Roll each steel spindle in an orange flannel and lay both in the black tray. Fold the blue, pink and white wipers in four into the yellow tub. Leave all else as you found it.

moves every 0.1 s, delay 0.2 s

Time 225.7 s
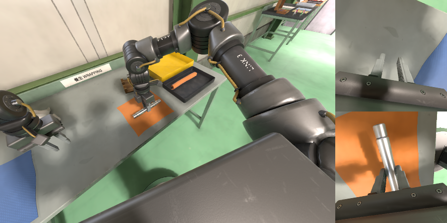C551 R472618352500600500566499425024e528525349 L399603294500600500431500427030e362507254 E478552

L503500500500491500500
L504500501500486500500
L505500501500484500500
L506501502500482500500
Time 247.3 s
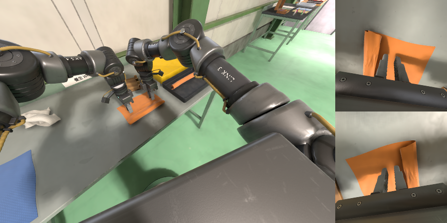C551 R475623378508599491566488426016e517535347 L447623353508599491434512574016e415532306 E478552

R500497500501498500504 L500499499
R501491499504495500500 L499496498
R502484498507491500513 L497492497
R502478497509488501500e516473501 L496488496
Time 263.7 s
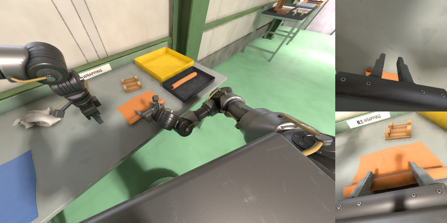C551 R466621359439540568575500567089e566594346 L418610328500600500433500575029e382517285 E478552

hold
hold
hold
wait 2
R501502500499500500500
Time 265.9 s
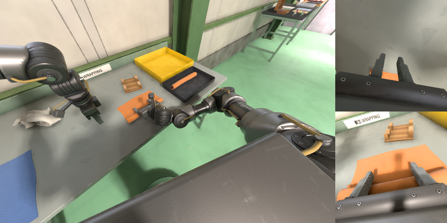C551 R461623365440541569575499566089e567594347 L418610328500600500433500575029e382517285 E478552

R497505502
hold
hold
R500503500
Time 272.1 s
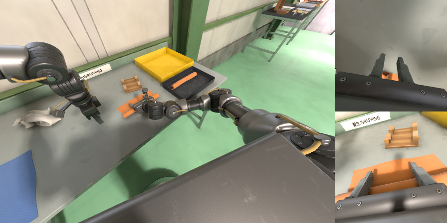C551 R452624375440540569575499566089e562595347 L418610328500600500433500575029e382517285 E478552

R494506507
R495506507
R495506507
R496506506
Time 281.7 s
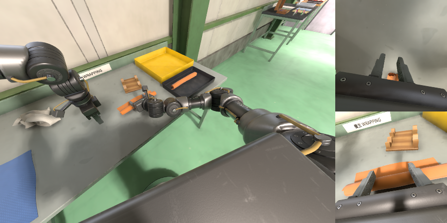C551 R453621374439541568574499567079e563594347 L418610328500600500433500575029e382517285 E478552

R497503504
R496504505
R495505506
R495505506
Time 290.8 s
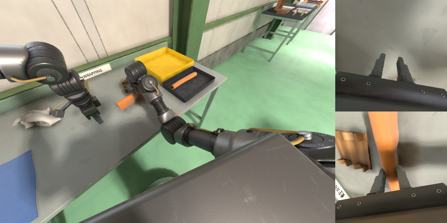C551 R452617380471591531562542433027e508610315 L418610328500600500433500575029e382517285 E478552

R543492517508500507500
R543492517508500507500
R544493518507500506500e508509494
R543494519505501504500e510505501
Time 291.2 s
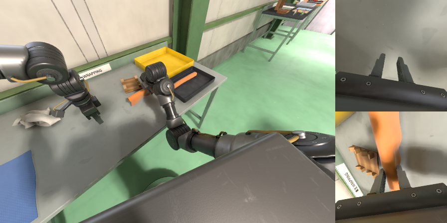C551 R469613387461582541556557439027e513618310 L418610328500600500433500575029e382517285 E478552

R543496521e507499507
R542497522e503495511
R542498522e503493514
R542497522e505492516
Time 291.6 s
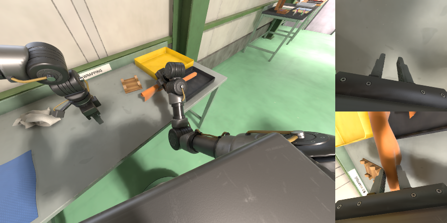C551 R487612395457578546553563442027e516620310 L418610328500600500433500575029e382517285 E478552

R543497522
R543497521
R542497521
R542497521
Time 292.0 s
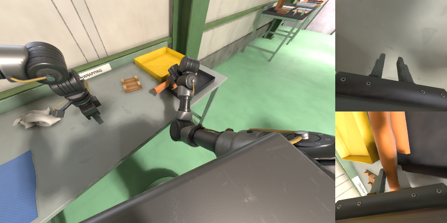C551 R505612405457578545553562442027e518616317 L418610328500600500433500575029e382517285 E478552

R543500521499500498500
R544502520497500497500
R544504519495500495500
R542507517493500493500
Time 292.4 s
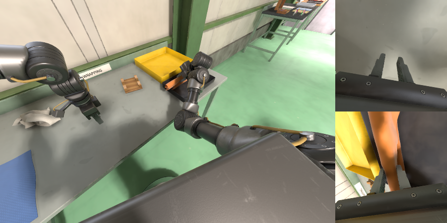C551 R522613414458580544554561442027e523611326 L418610328500600500433500575029e382517285 E478552

R532511511492500491500
R519513504491500491500
R508512499492500493500
R504508498495500495500
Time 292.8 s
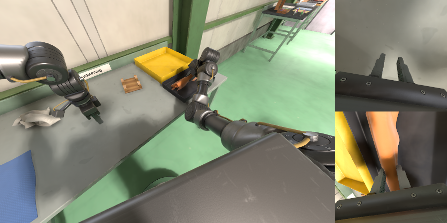C552 R537617420467588535560548436027e536607335 L418610328500600500433500575029e381517284 E478552

R501503498497500497500
hold
R500497499
hold
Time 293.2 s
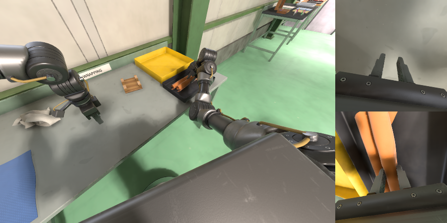C551 R539621420473592528563538432027e541606336 L418610328500600500433500575029e382517284 E478552

hold
hold
R500497498
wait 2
R500496499
hold
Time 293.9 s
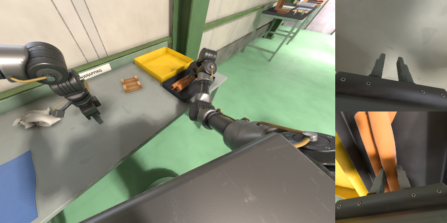C551 R539621420473592528563539432027e541606336 L418610328500600500433500575029e382517285 E478552

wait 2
R500498499
R501498498
R502499497500501499500
R502499497499501498500
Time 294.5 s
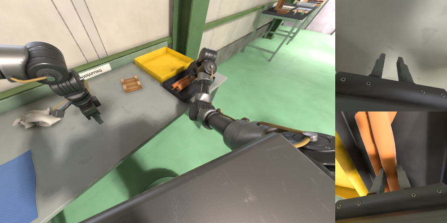C551 R539621420473592528563539432027e541606336 L418610328500600500433500575029e382517285 E478552

R502500497498500498500
R502500497
R502500496499500499500
R502499496498500498500
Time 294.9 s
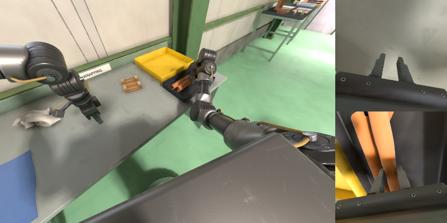C551 R540622419476593526563536431027e542607336 L418610328500600500433500575029e382517285 E478552

R502499496498500498500
R503500497499500498500
R503500497499500498500
R503500497498500498500
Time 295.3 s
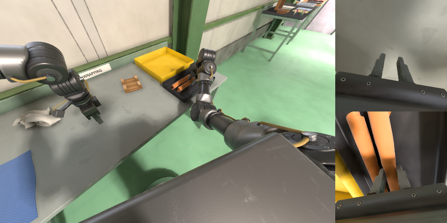C551 R541623417478595524564532430027e543607336 L418610328500600500433500575029e382517285 E478552

R502500496
R502500496498500499500
R502500496498500498500
R503500497
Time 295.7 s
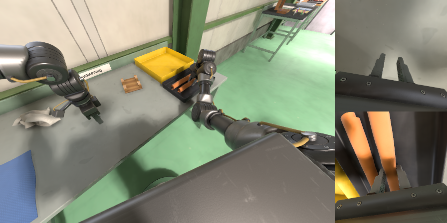C551 R542624416480596521565529430027e544608336 L418610328500600500433500575029e382517284 E478552

R502500497499500499500
R501500498
R500500499
R501501498500500499500
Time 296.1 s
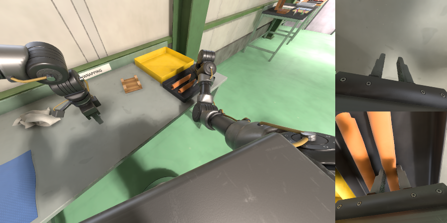C551 R543625415483597519565526429027e545608336 L418610328500600500433500575029e382517285 E478552

R501502498
R500498500500500500500
hold
R500498500
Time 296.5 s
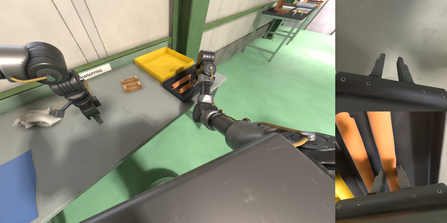C551 R543626416483597519566526429027e546608336 L418610328500600500433500575029e382517285 E478552

hold
hold
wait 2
R500500500499501500510
R500500500499501500505
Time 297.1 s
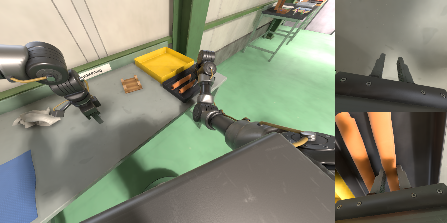C551 R543626415483597519566525429027e546608336 L418610328500600500433500575029e382517285 E478552

R500499499500500500500
R500500499
R500500500500500500507
hold
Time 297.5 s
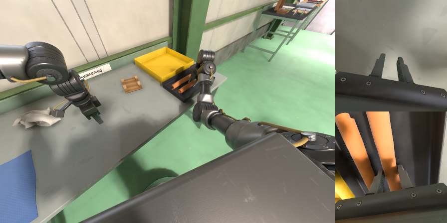C551 R543625416483597519565525428032e546608337 L418610328500600500433500575029e382517285 E478552

R500499499500500500511
R500497499
R501494499
R501489498503500503500
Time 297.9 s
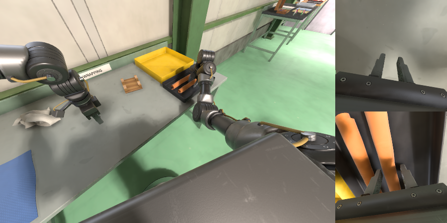C551 R543625415483597519565525428043e546608337 L418610328500600500433500575029e382517285 E478552

R501483498506500506500
R500478497509500509500
R501475497512500511503
R500477496513500512500
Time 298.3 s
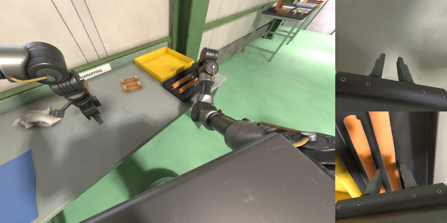C551 R543620415478594524564533430043e544608336 L418610328500600500433500575029e382517285 E478552

R499480496513500512500
R497481496513500512500
R495480495513500512500
R489477492513500511500
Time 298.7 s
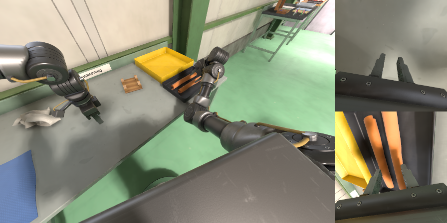C551 R543611413462583541556556439046e535608334 L418610328500600500433500575029e382517285 E478552

R482475489513500511500
R478474489512500511500
R479477490510500510500
R483482491508500508500
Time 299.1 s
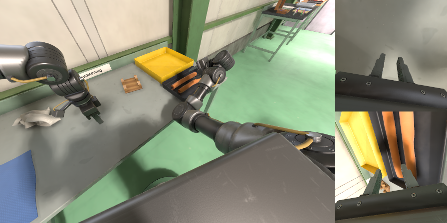C551 R538601410449566556544575451046e521604331 L418610328500600500433500575029e382517285 E478552

R488487494506500505500
R494493497503500503500
hold
R500500500500500500500
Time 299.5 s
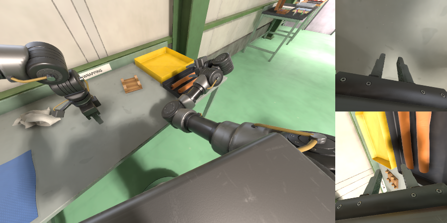C551 R531594407443554562536584460046e509598328 L418610328500600500433500575029e382517285 E478552

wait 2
R501499500
R501497501500501500500
R502495502500502500500
R503493504500503500500
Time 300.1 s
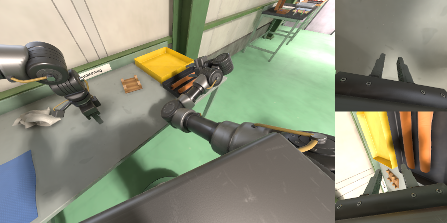C551 R531594407443554562536584460046e508597328 L418610328500600500433500575029e382517285 E478552

R504490505500504499500
R505487507500505499500
R506484508500506499500
R506481509500507500500
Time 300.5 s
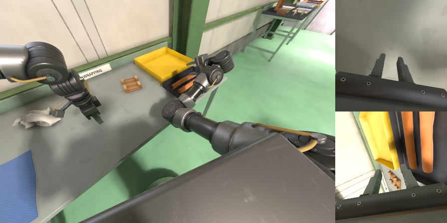C551 R532591408446554565535584459046e510598328 L418610328500600500433500575029e382517285 E478552

R506478509501508500500
R505476510502509500500
R505474510502509500500
R503472510502509501500
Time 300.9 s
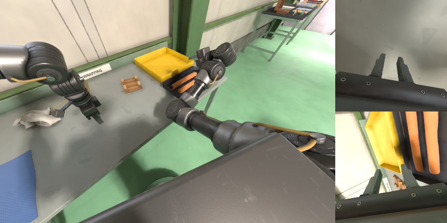C551 R535583412453554570531584456046e514599331 L418610328500600500433500575029e382517285 E478552

R501470510503510501500e514500508
R499469509504511502500e514500507
R496469508504511502500e516501507
R493468507505510503500
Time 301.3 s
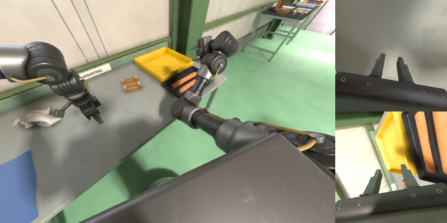C551 R536571416463552577524585454046e520599334 L418610328500600500433500575029e382517285 E478552

R489469506506509503500
R485470505507509504500
R481473504507508505500e520501507
R477476502507507506500e518499507
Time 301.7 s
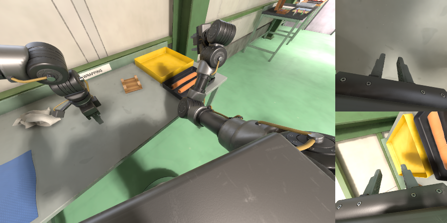C551 R533558419474545585515589457046e528600337 L418610328500600500433500575029e382517285 E478552

R472480500507505506500
R468486498506503507500
R464494496506502507500
R461503494505501508500e525502503
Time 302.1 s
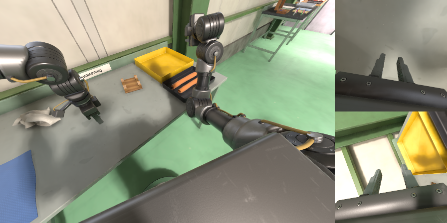C551 R524548420481535592504594465046e539600341 L418610328500600500433500575029e382517285 E478552

R461511493503499508500
R464515492502498510500
R468515491502498514500e526500501
R475510490501497519500e524498502
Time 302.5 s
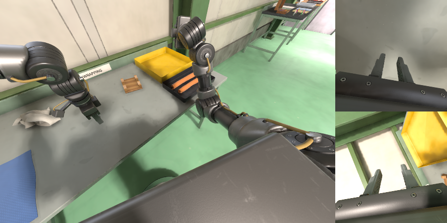C551 R508548418480526594493596472046e550600343 L418610328500600500433500575029e382517285 E478552

R482504489500497523500e521496501
R486498488499496526500e520496501
R487496487498495528500e520496501
R488495487496494528500e519495501
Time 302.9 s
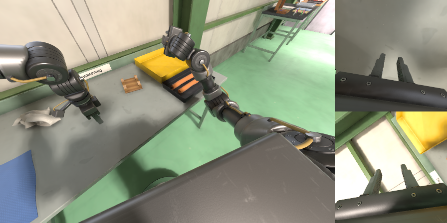C551 R497553414472519594470592473046e562599344 L418610328500600500433500575029e382517285 E478552

R489498485494493528500e520493500
R490501484492492527500e522492500
R490505482490491526500e524491500
R488507481488490524500e521490500
